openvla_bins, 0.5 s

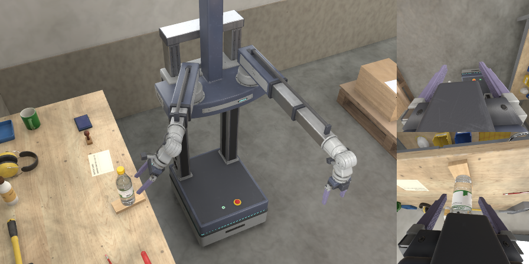R -254 218 1697, -63 65 43, 21 67 -71, 80. L 568 278 1685, 3 72 70, -92 30 -26, 80. Camera 2354, -3 -72 -70

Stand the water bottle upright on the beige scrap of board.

173 102 117 119 102 154 254 128 128 128 128 128 128 255
